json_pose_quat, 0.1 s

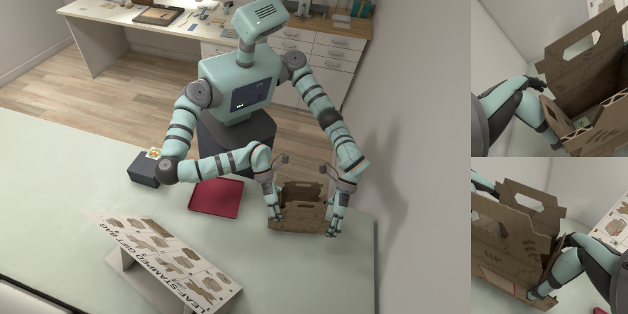R 543 -151 100, 29 39 -88, 79 -61 -1, 81, tips 12 -11 102, 18 83 105, 3 84 106. L 652 -54 107, -15 -25 -96, -85 53 0, 81, tips 8 18 99, 18 -96 100, 3 -97 101. Base. Camera 834 -521 872, -55 35 -76, 51 86 2
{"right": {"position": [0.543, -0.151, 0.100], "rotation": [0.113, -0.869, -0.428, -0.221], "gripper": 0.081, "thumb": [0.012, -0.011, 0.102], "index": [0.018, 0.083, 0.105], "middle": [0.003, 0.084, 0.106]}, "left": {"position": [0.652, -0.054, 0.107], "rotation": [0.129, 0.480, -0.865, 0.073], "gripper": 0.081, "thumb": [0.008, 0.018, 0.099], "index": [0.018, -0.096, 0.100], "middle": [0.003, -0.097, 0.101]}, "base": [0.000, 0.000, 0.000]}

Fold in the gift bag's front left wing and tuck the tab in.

{"right": {"position": [0.544, -0.151, 0.099], "rotation": [0.110, -0.868, -0.429, -0.223], "gripper": 0.068, "thumb": [0.010, -0.002, 0.104], "index": [0.018, 0.070, 0.107], "middle": [0.004, 0.077, 0.106]}, "left": {"position": [0.648, -0.040, 0.113], "rotation": [0.129, 0.483, -0.863, 0.074], "thumb": [0.018, 0.018, 0.099], "middle": [0.003, -0.096, 0.102]}}
